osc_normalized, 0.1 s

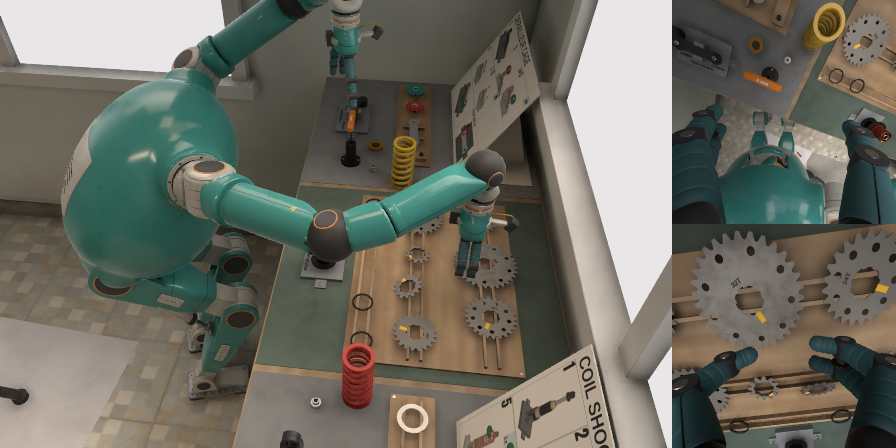R 598 -455 54, -2 -3 -100, -40 -92 3, 52, tips 0 -36 134, 12 33 132, -12 33 132. L 438 -53 251, 0 0 -100, 0 -100 0, 126, tips 0 75 145, 12 -74 147, -12 -74 147. Base. Camera 162 -1197 958, 16 70 -70, 98 -22 0

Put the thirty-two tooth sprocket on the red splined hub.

[0.090, -0.036, -0.038, -0.001, 0.006, 0.036, 0.24, 0.000, 0.006, 0.011, 0.000, -0.016, -0.006, 0.000, -0.016, -0.006, 0.000, 0.000, 0.000, 0.000, 0.000, 0.000, -1.00, 0.000, 0.000, 0.000, 0.000, 0.000, 0.000, 0.000, 0.000, 0.000, 0.000, 0.000, 0.000]
